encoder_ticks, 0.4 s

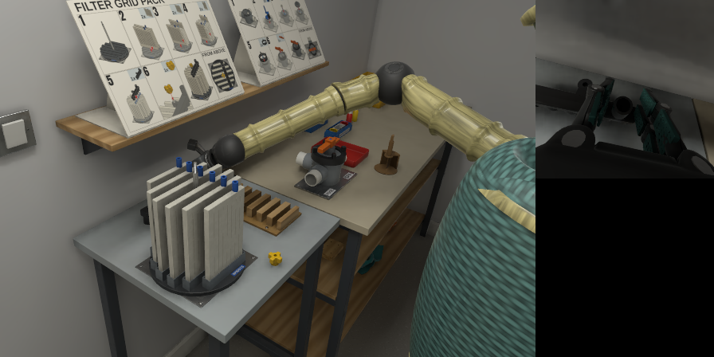R joints 103 12 64 87 -131 -49 -93, 936 159 80, 74 20 -64, 26 -97 0, 45. Torso joints 621. Camera -89 699 734, 66 -56 -49, -62 -78 6
3215,2179,2771,3040,554,1488,985,45,621

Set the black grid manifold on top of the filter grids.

3215,2179,2770,3040,553,1489,987,5,621
